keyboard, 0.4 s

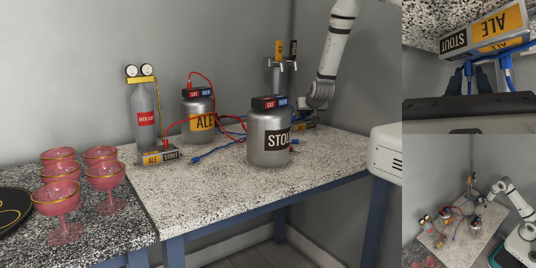R 445 307 1194, 6 58 81, -100 0 6, 24. Camera 375, -1 31 95, 100 4 0

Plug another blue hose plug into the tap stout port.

> x24
